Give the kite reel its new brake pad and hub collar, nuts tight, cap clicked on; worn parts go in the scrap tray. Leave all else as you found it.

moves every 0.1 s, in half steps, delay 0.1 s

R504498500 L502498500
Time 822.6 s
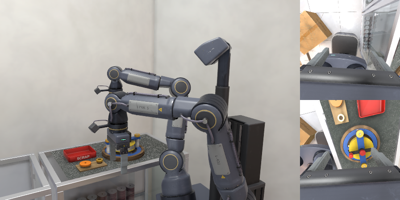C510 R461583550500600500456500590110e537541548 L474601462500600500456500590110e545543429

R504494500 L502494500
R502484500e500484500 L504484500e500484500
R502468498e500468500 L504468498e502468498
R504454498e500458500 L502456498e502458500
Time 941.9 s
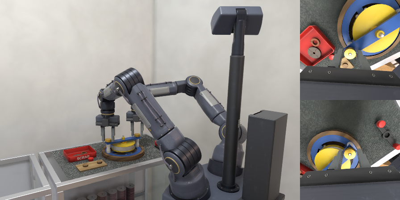C510 R486610580500600500600500498038e562544596 L450611557500600500600500498038e482528489

R502500500500380500500e495526518 L504498500500380500500
R504500498500380500500 L504498498500380500500
R502498498500378502500e497526516 L502498498500378500500
R502500498500376500500 L502498498500376500500
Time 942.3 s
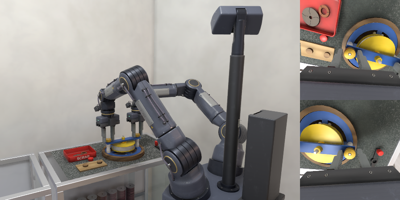C510 R486610580500600500564500577038e561548600 L450611557500600500564500577038e487526492

R502498500500380500500e493528515 L502498500500380500500e513496515
R502498500500378500500 L502500500500378500500
R502500500500378500500e495526512 L502500498500378500500
R502500498500378500500 L502498498500378500500
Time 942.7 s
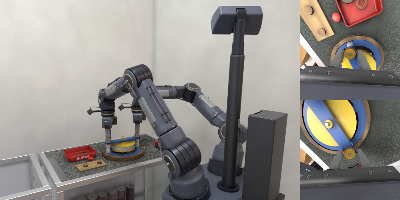C510 R486610580500600500480500598038e560554604 L450611557500600500480500598038e491524495

R502498498500380500500e495526510 L502498498500380500500
R502498498500378502500 L502498500500378500500
R502500498500376502500e495526510 L502500500498376500500
R502498500502376500500 L502498498498378500500
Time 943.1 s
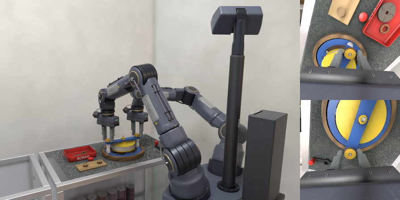C510 R486610580500600500411500546038e559559606 L450611557500600500411500546038e495523499

R502500500502386500462e492522505 L502498498500388500462
R502498498500428500500 L502498498500426500500
R502500498500480500500 L502500498500480500500
R502498498500544500500 L502498500500544502500
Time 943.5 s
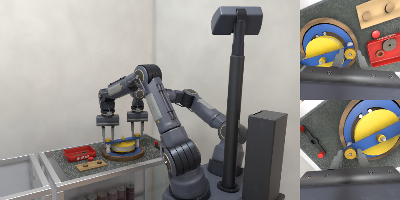C510 R486610580500600500401500483031e558563607 L450611557500600500402500482029e500523503

R504498498500594500500e504486496 L502498500500594502500
R504498498500618500500 L502500500502618500500
R504498498500624500500e504482494 L502500500502624500500
R502498498500622500500 L502498500500622500500
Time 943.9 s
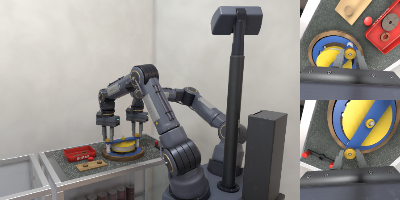C510 R486611580500600500412500547028e559560606 L450611557500600500412500547028e497523500

R502498500500624500500 L502498500500624500500
R502498500500622500500e503480490 L504498498500622500500
R502498500500624500500 L504498498500624500500
R502498500500622500500e501482490 L502498500500622500500
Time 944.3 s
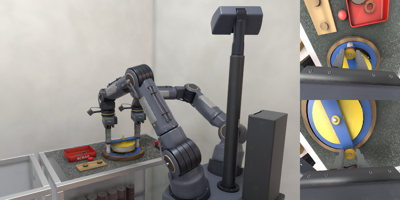C510 R486611580500600500483500598028e560555604 L450611557500600500483500599028e492524496

R502498500500622500500 L502498500500620500500
R502498500500622500500 L502498500500622500500
R502498500500624500500e501480486 L504498498500624500500
R502498500500624500500 L504498498500624500500
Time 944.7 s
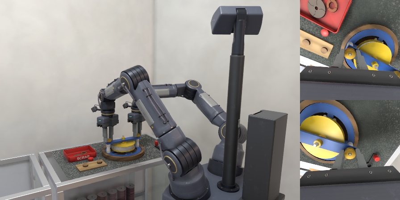C510 R486611579500600500565500576028e561550601 L450611557500600500565500576028e487525493

R504498500500624500500 L502498498500622500500
R504498500500622500500e501480484 L502498500500622500500
R504498500500624500500 L502498498500624500500
R504500500500622500500e501480484 L502498498500622500500
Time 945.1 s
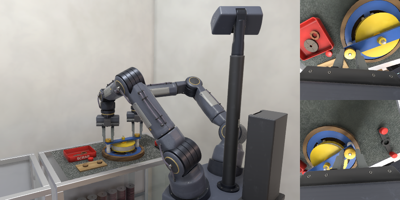C510 R486611579500600500600500497028e562545598 L450611557500600500600500496028e483528489

R504500500500624500500 L502498498500624500500
R504500500500620500500e501482482 L502498498500620500500
R504500500500616500510 L502498498500616500510
R504498500500574500500 L502498498500574500500
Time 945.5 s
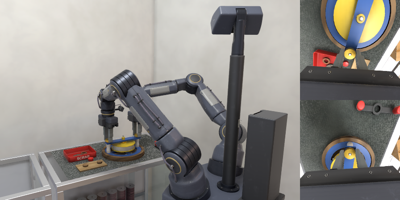C510 R485611579500600500560500420028e562540593 L450611557500600500560500420028e479530487

R504498500500530500500 L502498498500530500500
R504498500500506500500
hold
hold
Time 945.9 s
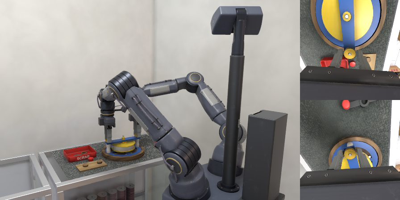C510 R486611580500600500540500408038e562538592 L450611557500600500540500408038e478531486

L502500500500500500500
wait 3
R502500500500450500500 L502498500500450500500
R502500500500400500500e496524522 L502498500500400500500
R502498500500380500500 L504498500500380500500
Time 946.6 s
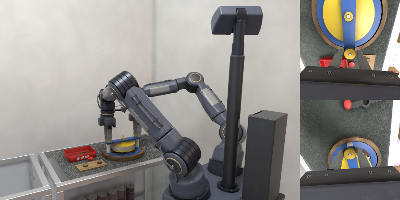C510 R486611579500600500552500415038e562539592 L450611557500600500552500415038e478531486

R504498500500380500500e498526522 L504498500500380500500
R504498498500376500500 L502498498500376500500
R502500498500376500500e495528520 L502498498500376500500
R502500500500378500500 L502498498500378500500
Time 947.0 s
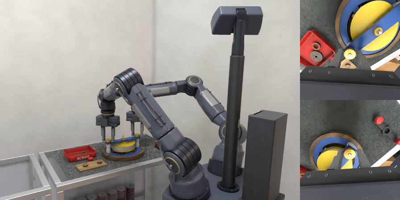C510 R486611580500600500599500487038e562544597 L450611557500600500599500487038e482528489

R502500500500378500500e495528520 L502498500500378500500
R502498500500376500500 L502498500500378500500e513496515
R502498498500380502500 L502498500500380500500
R502500500500376500500 L502500498500376500500
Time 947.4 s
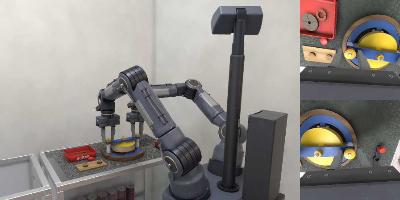C510 R486611580500600500573500568038e561549601 L450611557500600500573500568038e486526492

R502498498500378500500e493526515 L502498498500376500500
R502498500500378500500 L502498498500376500500
R502500500500378500500e495526512 L502498500500378500500
R502500498502376500500 L504500500500378500500
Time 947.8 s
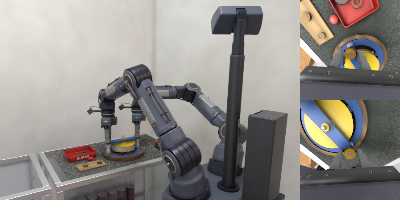C510 R486611580500600500493500600038e560554604 L450611557500600500492500600038e491524495

R502498498500376502500e495526510 L502498500500376500500
R502498498500376500500 L502498498500376500500
R502500500500376500500e493526509 L502498498500376500500
R502498498500378500500 L502500498500380500500
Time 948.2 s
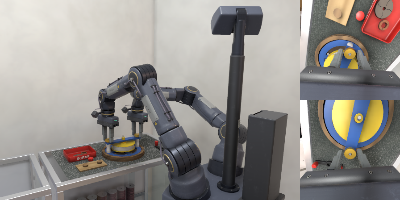C510 R486611580500600500417500556038e559559606 L450611557500600500417500555038e496523499

R502500500500386500462e494520506 L502498498500386500462
R502498500500428502500 L502498498500428500500
R502500498500480502500 L502500500500480500500
R502498498500544500500e500498498 L502500498500544502500
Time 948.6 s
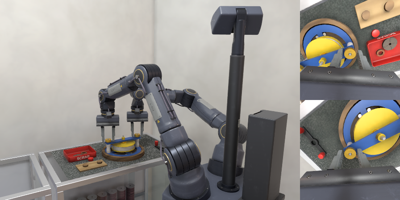C510 R486611580500600500401500484038e558562607 L450611557500600500401500484038e500523503

R504498498500594498500 L502498498500594502500
R504498498500618500500e499482492 L502498498500620500500
R502498498500622500500 L502498498500622500500
R502498498500624498500e501480490 L502498498500624500500
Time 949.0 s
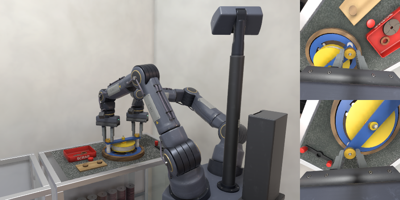C510 R486611580499600500407500536029e559560606 L450611557500600500407500537029e497523500

R502498500500622498500 L502498498500622500500
R502498500500620500500e501482490 L502498500500620500500
R502498500500624500500 L502498500500624500500
R502498500500624500500e501480490 L502498500500622500500
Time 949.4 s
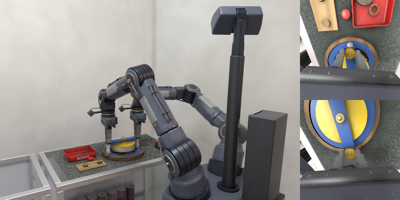C510 R486611580500600500471500596029e560555604 L450611557500600500471500596029e492524496

R502498500500622500500 L502498498500622500500
R502498500500622500500e501480488 L502498498500622500500
R502498500500622500500 L502498498500620500500
R502498500500624500500 L502498498500624500500
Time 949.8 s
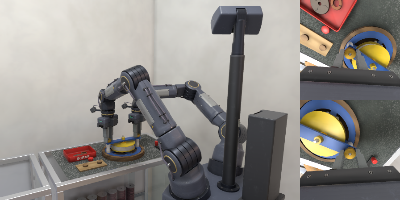C510 R486611580500600500556500583029e561550601 L450611557500600500556500583029e487525493

R502498500500624500500e503480484 L502498498500624500500
R504498500500624500500 L502498500500624500500
R504498500500622500500e501480484 L502498500500622500500
R504498500500612500500 L504498500500610500500
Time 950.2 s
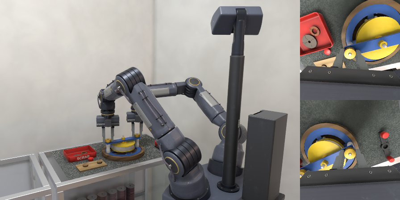C510 R485611579500600500600500508030e561545598 L450611557500600500600500507029e483528489

R504498500500600500500 L504498500500602500500
R504498500500576500500e499490490 L506498500500576500500
R504498500500552500500 L506498500500552500500
R504498500500526500500 L506498500500526500500
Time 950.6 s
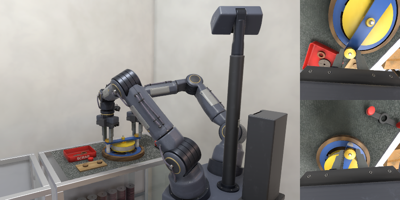C510 R486611579500600500582500442030e562541595 L450611557500600500582500442029e480530487

R502498500500510500500
hold
L504498498500502498500
hold
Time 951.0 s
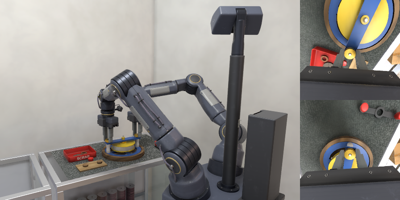C510 R486611580500600500574500433029e562541594 L450611557500600500575500434028e479530487

hold
R502498500500524500500 L504498498500524500500
R502498500500544500500 L504498498500544500500
R502498498500536500500 L506498500500536500500
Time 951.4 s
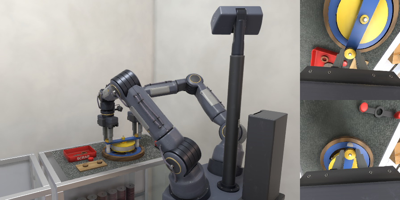C510 R486611580500600500571500429029e562540594 L450611557500600500571500429028e479530487

L506498500500516500500
hold
hold
R502498500500502502519 L506498498500502498519
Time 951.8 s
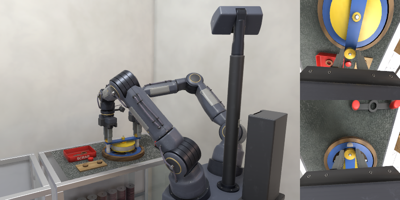C510 R486611579501600500559499420029e562539593 L450611557500600500559501419029e478530486

hold
hold
hold
hold
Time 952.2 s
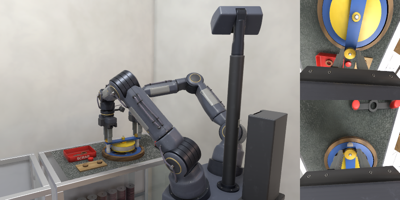C510 R486611580500600500559500419044e562539593 L450611557500600500558500419035e478530486

L502500500
R504496500 L500498500498496500497
R512478499500488500500 L493482492498480500500
R526460498500470500500e521492507 L483468485500460502500
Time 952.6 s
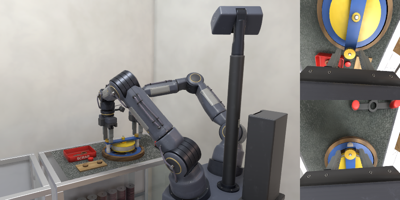C510 R486610580500600500559500420048e562539593 L450611557501600499560499420047e478531487

R550466499500440500503e541490519 L470470476502430502500
R570490499500412500500e558490528 L460486469500404500500
R582512500500396500500e566494533 L451502465500390500500
R586526500502390500500e568502533 L451514463500388500500
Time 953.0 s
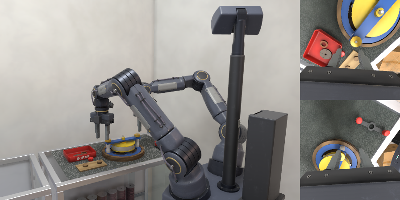C510 R497605580500600500591500458048e571536596 L442606551500600500594500465045e480528485

R590536500500386500500e569508535 L451528461500386500500
R584540500500394498500e562512532 L455542465500396500500
R568544499500414498500e546516527 L466558476500424500500
R550544499500436500500e532518522 L481566485500452500500
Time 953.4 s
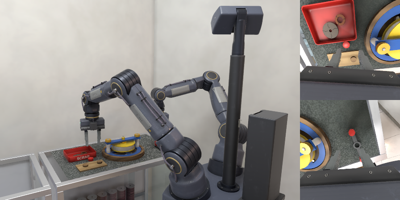C510 R515614580500600500594500534051e586537603 L432614544500600500591500541045e479529485

R528526498500464500500 L493542492500478500500
R510508499 L500512496
L502498498500500502500
hold
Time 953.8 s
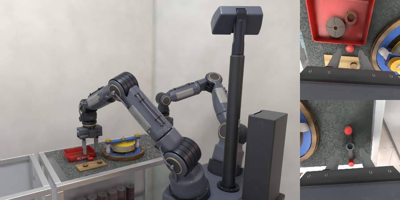C510 R520619580500600500584500555051e591539606 L430621543501600500584499554045e477532487

hold
R502534500
R504566500
R504562500
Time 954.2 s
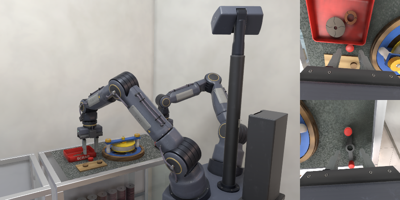C510 R520623580500600500584500554051e590540606 L431621543500600500584500554045e477532487

R502532500500500500460e489520513
R502512498500500500460 L502498498
R502502498500500500460
hold
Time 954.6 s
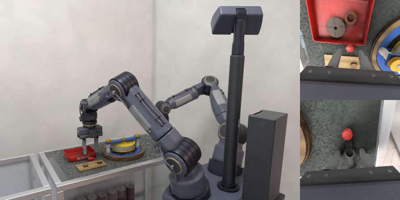C510 R520630580500600500584500554051e587544609 L430621543500600500584500554045e477532487

hold
R502498500500500500460
hold
hold
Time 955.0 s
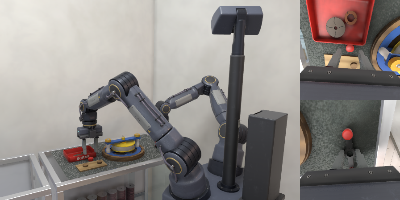C510 R520630580500600500584500554029e587544609 L430621543500600500584500554045e477532487

hold
R502490498
R502474498
R496436498
R484400495e508470477
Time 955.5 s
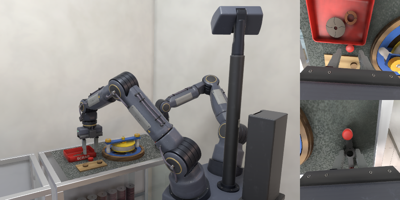C510 R520626580500600500584500554029e588543608 L430621543500600500584500554045e477532487

R451392487e472482478
R414406478e428500479
R382438470e388518476
R365470467e370534469
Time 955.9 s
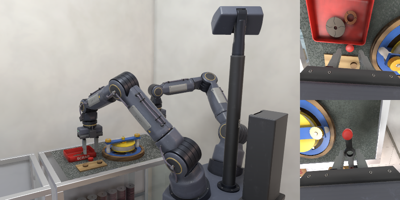C510 R506605577500600500584500554029e583539603 L431621543500600500584500554045e477532487

R361488468e365542455
R365494467e372544441
R382496470e389542436
R408498478
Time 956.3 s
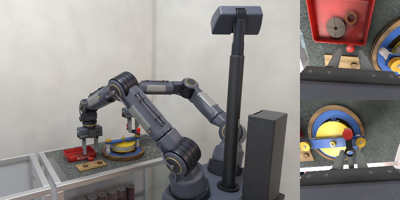C510 R477602570501600499584500554029e555547594 L430621543500600500584500554045e477532487

R453500489502502502500
R484500497
hold
hold
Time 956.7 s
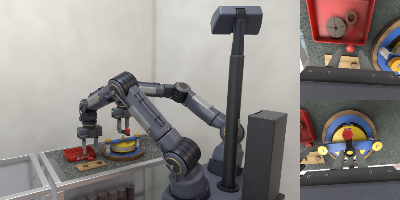C510 R468602568501600500584499554029e544551586 L430621543500600500584500554045e477531487

hold
hold
R504514498511500509500 L502502500
R504528496521500517500 L502504500
R506526496523500516500 L504506500
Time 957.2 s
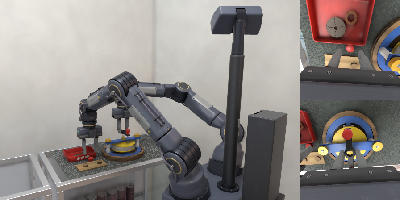C510 R468604568498600503584500554029e545550586 L430621543500600500584500554045e477532487

R504516500521500513500 L504508500
R502508502513500507500 L504510500
R500504504 L502512500
R500502504 L502514500
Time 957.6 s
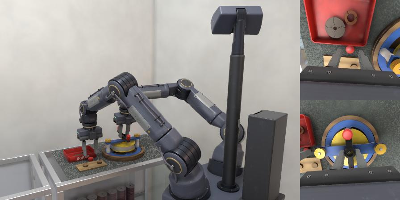C510 R468608568489598517584500554029e548547586 L430623543500600500584500554045e477532488

R500500504 L504514500
R500500506498500500500 L504514500
R500500506496500498500 L504514500
R500502504489500493500 L502512500
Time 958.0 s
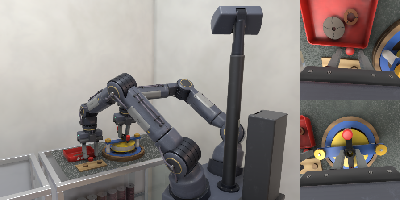C510 R468608568489598517584500554029e547547586 L431627543500600500584500554045e476533488

R500504504483500489500 L502510500
R502506502479500487500 L502510500
R504506500481500487500 L502508500
R504504500489500493500
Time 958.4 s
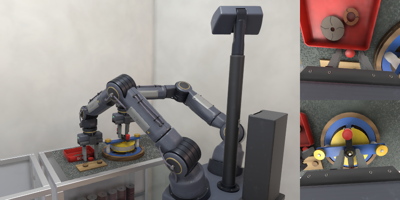C510 R468609568497600505584500554029e545551587 L430629543500600500584500554045e475534489

hold
hold
hold
hold
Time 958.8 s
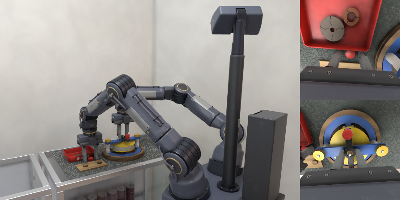C510 R468610568500600500584500554029e544553587 L430630543500600500584500554045e475534489

R504504500e496512504
R504510500500500500521 L504498500500500500460
L504498500500500500460
L502498500500500500460
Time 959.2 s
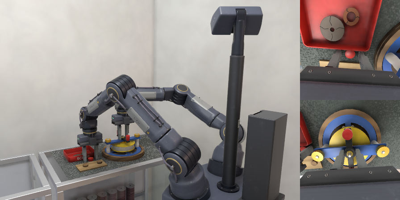C510 R468611568500600500584500554030e544554588 L430630543500600500584500554045e475534489

L502498500
L502498500500500500469
hold
R502496500
R502482500 L504490500
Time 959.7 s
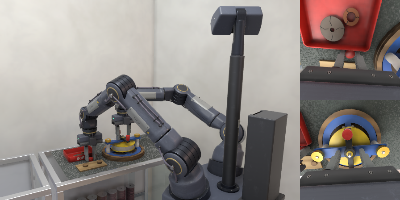C510 R468611568500600500584500554050e544554588 L430630543500600500584500554025e475535489

R508468501 L504476500
R528456506 L506440502
R555454514 L515408507
R584456528 L538396523
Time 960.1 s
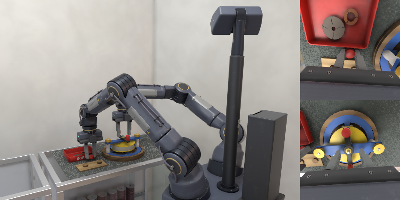C510 R470606569500600500584500554050e546551588 L431624543500600500584500554025e477533488

R607462535e594460552 L563404542
R617464540e608460551 L588430558e531478510
R619468540e613460538 L603460569
R617468538e616460524 L609482573
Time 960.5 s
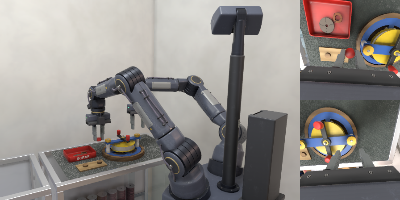C510 R490598576499600500584500554050e565542598 L442605551500600500584500554025e484526487

R611470534e611466512 L605490569
R592476528 L588494558
R570482519 L567496541
R537490509 L536498522
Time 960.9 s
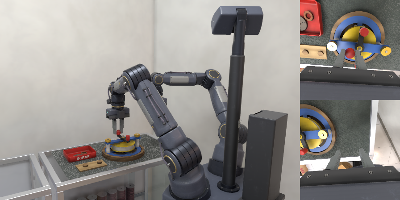C510 R512592583499600500584500554050e589534601 L464603565500600500584500554025e490524494

R512496501 L510498505
hold
hold
L502498498
